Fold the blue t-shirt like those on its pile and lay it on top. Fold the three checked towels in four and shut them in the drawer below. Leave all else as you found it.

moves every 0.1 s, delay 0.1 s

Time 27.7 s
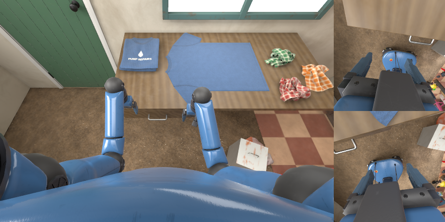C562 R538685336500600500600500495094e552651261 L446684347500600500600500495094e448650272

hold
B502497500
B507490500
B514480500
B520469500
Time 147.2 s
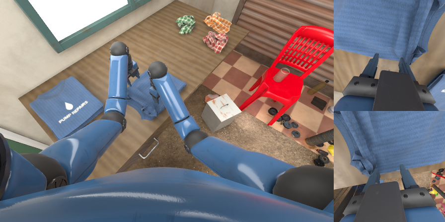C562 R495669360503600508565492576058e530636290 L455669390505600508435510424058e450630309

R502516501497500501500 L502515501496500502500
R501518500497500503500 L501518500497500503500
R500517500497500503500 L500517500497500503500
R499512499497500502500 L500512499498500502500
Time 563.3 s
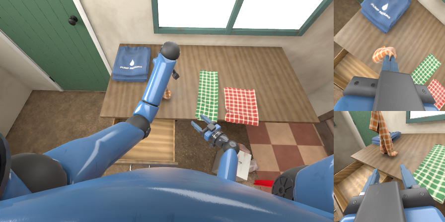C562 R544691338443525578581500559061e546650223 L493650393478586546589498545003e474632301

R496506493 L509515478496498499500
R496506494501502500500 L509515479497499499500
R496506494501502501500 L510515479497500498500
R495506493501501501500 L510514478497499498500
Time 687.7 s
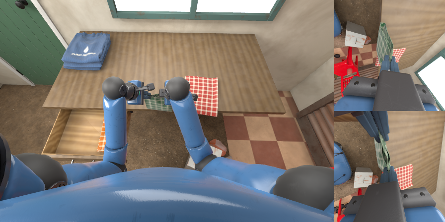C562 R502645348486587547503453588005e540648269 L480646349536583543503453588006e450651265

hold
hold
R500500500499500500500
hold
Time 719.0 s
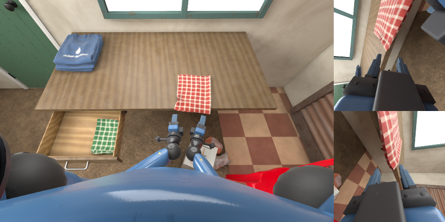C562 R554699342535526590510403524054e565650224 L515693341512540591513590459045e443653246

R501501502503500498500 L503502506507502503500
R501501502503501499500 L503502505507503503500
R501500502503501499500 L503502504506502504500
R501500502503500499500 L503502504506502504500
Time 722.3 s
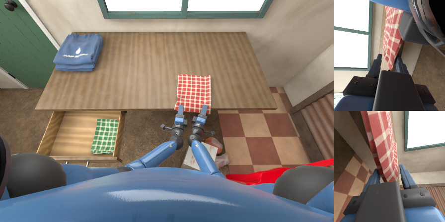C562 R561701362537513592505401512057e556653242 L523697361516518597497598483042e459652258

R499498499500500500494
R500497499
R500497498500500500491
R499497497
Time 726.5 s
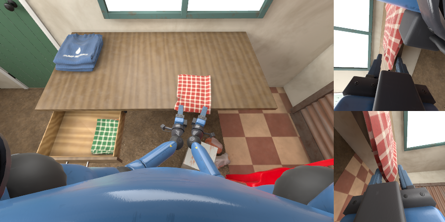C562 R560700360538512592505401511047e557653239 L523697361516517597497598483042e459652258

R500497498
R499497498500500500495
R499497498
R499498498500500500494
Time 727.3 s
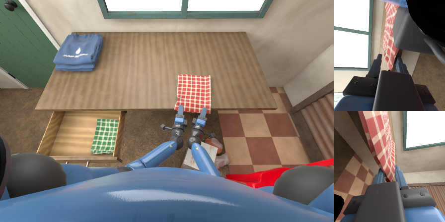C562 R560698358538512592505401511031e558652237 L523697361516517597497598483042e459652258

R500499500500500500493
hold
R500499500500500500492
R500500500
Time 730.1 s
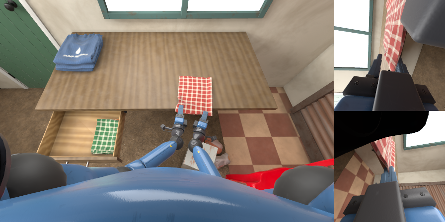C562 R561699354538512592505401511003e559652233 L523697361516517597497598483042e458652258

L500500498500500500474
L500501498
L500502499500500500482
L500503499
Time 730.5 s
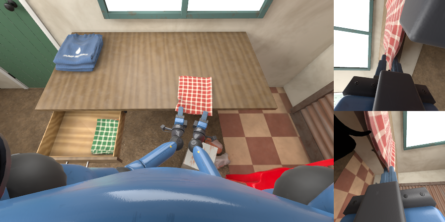C562 R561699354538512592505401511003e559652234 L523698360516517597497598483009e458652258

L500502499500500500493
L500501499
L500501499
hold
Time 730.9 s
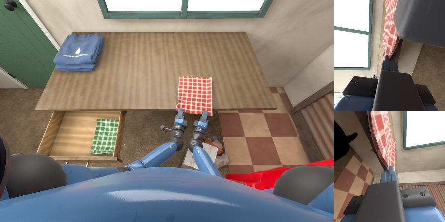C562 R561699354538512592505401511003e559652234 L523699359516517597497598483003e458652258

hold
hold
R500494500497499500500 L500495500498500500500
R500489500494498500500 L499489499496500500500
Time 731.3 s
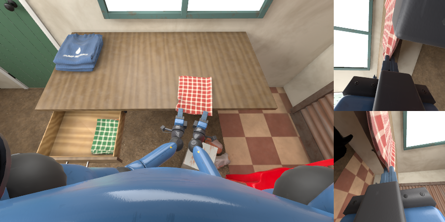C562 R561698354537514592505401513003e559652232 L523698359516519597497598482003e458652257

R499486499493498500500 L498485498494499501500
R499484498492498500500 L498484498493499501500
R499482499491498501500 L499483498493499500500
R499481500491498501500 L498482498493499501500
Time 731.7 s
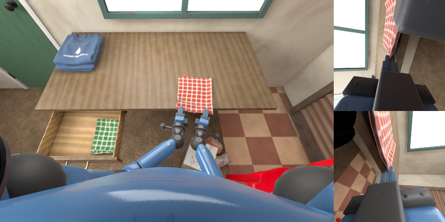C562 R561691354534525590505403525003e560651227 L523691359515528595497596472003e454652255

R498481499490497500500 L498480498492499501500
R497479499490497500500 L498479498492499501500
R496478499492498500500 L497478497493499501500
R495478499493498500500 L496478497494499500500
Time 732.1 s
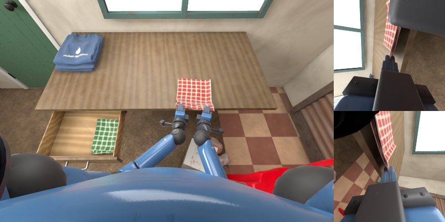C562 R560682353531538587504408538003e560651225 L522682357513539591496592461003e453653253

R494477499494498501500 L494477498495499500500
R493475499494499501500 L492475498495498501500
R491475499494499500500 L491475498494498501500
R490475499494498500500 L490475498494499500500
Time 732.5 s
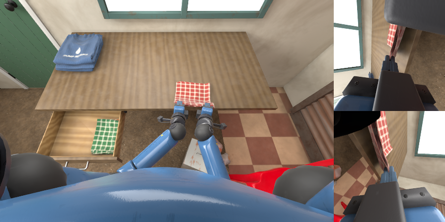C562 R556671353528546584504412547003e560651226 L519671356511547588496588453003e452653253

R489475500494498500500 L489474498494499500500
R488475500494499501500 L488474498494498501500
R488475499494499501500 L488475497494498501500
R488475499494499500500 L488476497494498500500
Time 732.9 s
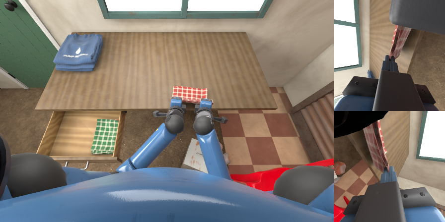C562 R551660353526554580504416555003e559652232 L514660355509555583496584445003e453653254

R487475500494499500500 L487476498494498500500
R487476500494499500500 L486475498494499501500
R486477499494499500500 L486476497494499501500
R485478499495499501500 L485478497494498500500
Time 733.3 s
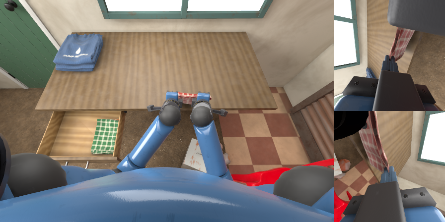C562 R545650352525561575503422562003e556653243 L508650354507562578497578438003e455652257

R485478499495499501500 L485478498495498500500
R485478499495499500500 L485479498495499500500
R485480499495498500500 L485480498495499500500
R485482499495499500500 L485481498495499500500
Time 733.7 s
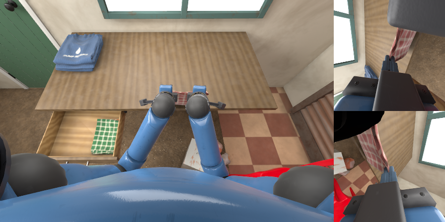C562 R539640352523566571502426568003e551652254 L501640353506568573498573432003e458651262

R485482499495499500500 L485482498496499500500
R486483500496499500500 L486484498496498501500
R487485500497499500500 L486485498496498501500
R488487499497499500500 L487486498497499500500
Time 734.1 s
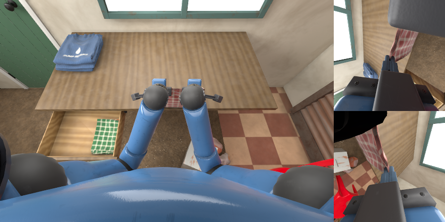C562 R533633352522570568501431572003e545650263 L495633352504572569499569428003e461650268

R488488499497499500500 L488488498498499500500
R488489499497500500500 L489489498497499500500
R489490499497500500500 L489490499
R491492499 L490492499498500500500
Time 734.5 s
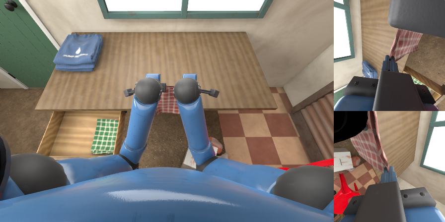C562 R527628351521573565500434575003e540648270 L489628351504575567500567425003e462649272

R495495500
R498498500 L499498500
hold
hold
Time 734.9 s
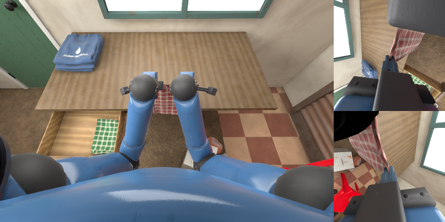C562 R526627351521574564500434575003e539647271 L488627351504575566500566425003e462648273

hold
hold
hold
hold
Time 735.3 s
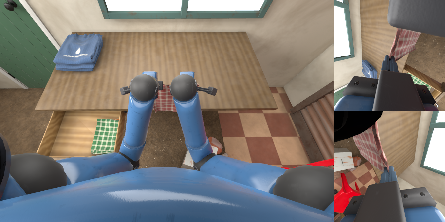C562 R526627351521574564500434575003e539647271 L488627351504575566500566425003e462648273

hold
hold
hold
hold
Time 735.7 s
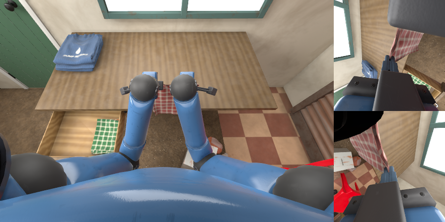C562 R526627351521574564500434575003e539647271 L488627351504575566500566425003e462648273

hold
hold
hold
hold
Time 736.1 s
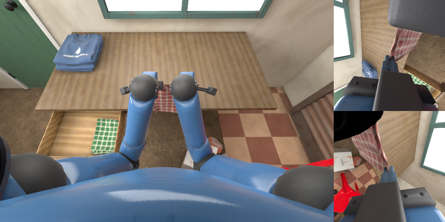C562 R526627351521574564500434575003e539647271 L488627351504575566500566425003e462648273

hold
hold
hold
hold
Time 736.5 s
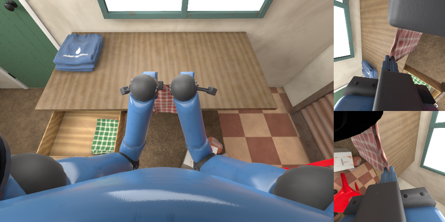C562 R526627351521574564500434575003e539647271 L488627351504575566500566425003e462648273

hold
hold
hold
hold
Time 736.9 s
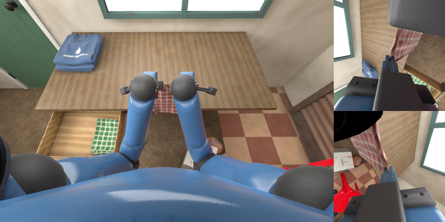C562 R526627351521574564500434575003e539647271 L488627351504575566500566425003e462648273

hold
hold
hold
R500504500 L500504499
R500509500 L500509500
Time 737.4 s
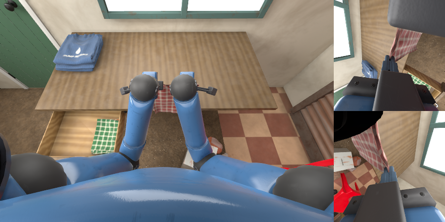C562 R526628351521574564500434575003e539647271 L488628351504575566500566425003e462649273

R500512500 L500511500
R500512500 L500511500501500500500
R500512500501499500500 L500512500
R500513500 L500514500
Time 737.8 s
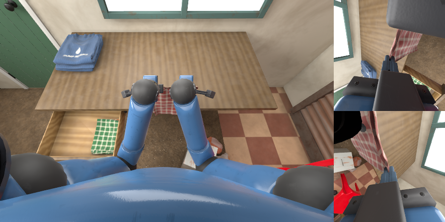C562 R526633351521573565500434575003e542649267 L488633352504575566500566425003e459650268

R500514500501500500500 L500514501501500500500
R500514501 L500514501
R500514502501500500500 L500514501501500500500
R500514502 L500514502
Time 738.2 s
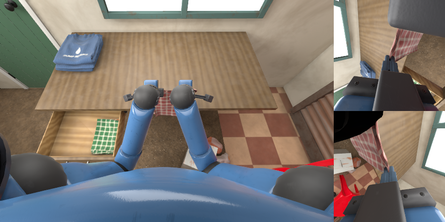C562 R526640352521572566500433574003e544650262 L488639352504574567500567426003e456651263

R500514502501500500500 L500514502501500500500
R500514502 L500514502501500500500
R500514504501500501500 L500514505501500500500
R500514507502500500500 L500514508501500500500
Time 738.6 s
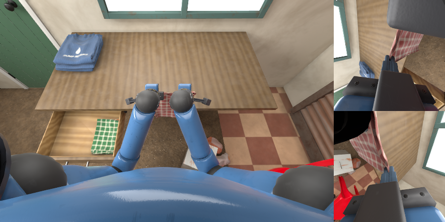C562 R526646353521572567500432573003e547651259 L488646354504573568500568427003e454652259

R500514512 L499514512501500500500
R500513516501500500500 L499513515502500500500
R500512518 L500512517
R500511518502500500500 L500511518501500500500
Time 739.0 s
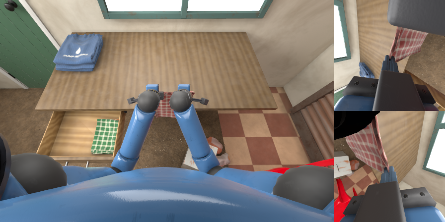C562 R526652360521570568500431572003e547651260 L488652360504571570499570428003e453652259

R500509518 L500509519501500500500
R500508518 L500508518502500500500
R500507518501499500500 L500507518
R500506518 L500506518
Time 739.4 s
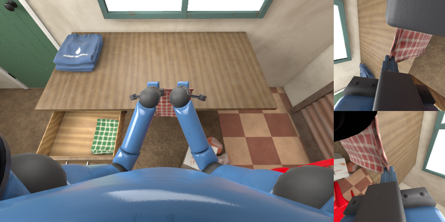C562 R526656368521569569500429571003e546650263 L488656368504570571499571430003e455652263

R500506519502500500500 L500506519501500500500
R500505520 L500505519
R500505519 L500505519501500500500
R500504518501500501500 L500505519501500500500
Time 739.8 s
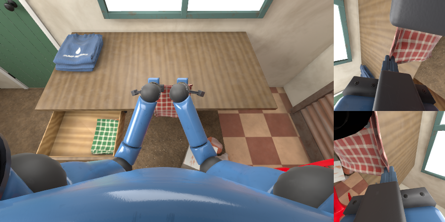C562 R526659377521568570500428569003e545649268 L488658377504569572500572431003e456650268

R500504518 L500504518502500500500
R499504518501500500500 L500504517
R499504517502500500500 L500504517501500500500
R500504517 L500504517501500500500
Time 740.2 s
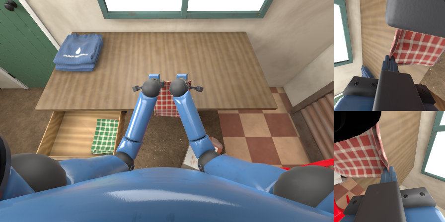C562 R526661385521566572500427568003e543647273 L488661385504568573499573432003e458649273

R500504516501500500500 L500503516502500500500
R500503515501500500500 L500503515
R500503514502500500500 L500503514502500499500
R500503513 L500503514
